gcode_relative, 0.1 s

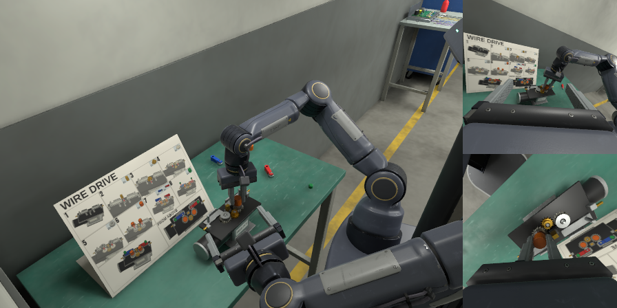R 478 -38 941, 0 0 -100, 76 65 0, 25. L 371 235 1144, 65 -73 -21, -68 -69 26, 110. Base. Camera 196 664 1664, 32 -75 -59, -93 -38 -2

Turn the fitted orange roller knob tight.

T1 G91 G1 X0.0 Y0.0 Z0.0 A0.0 B0.0 C-11.6 S0.0
